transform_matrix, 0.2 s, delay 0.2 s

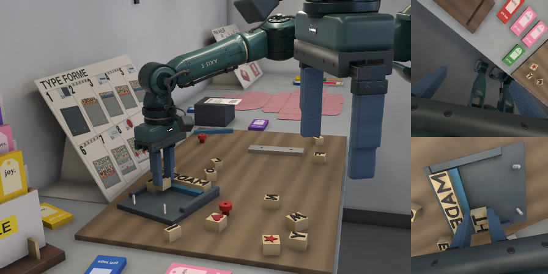R 590 -207 61, 0 0 -100, 54 84 0, 27. L 353 270 289, 0 0 -100, 18 -98 0, 110. Base. Camera 454 699 430, 5 -95 -30, -100 -4 -3
right matrix: -0.840 0.543 0.001 0.590 0.543 0.840 -0.001 -0.207 -0.001 -0.001 -1.000 0.061; gripper: 0.027
left matrix: 0.984 0.179 0.001 0.353 0.179 -0.984 -0.004 0.270 0.000 0.004 -1.000 0.289; gripper: 0.110
base: 0.000 0.000 0.000

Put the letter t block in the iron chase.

right matrix: -0.840 0.543 0.002 0.591 0.543 0.840 -0.002 -0.210 -0.003 -0.001 -1.000 0.049; gripper: 0.018
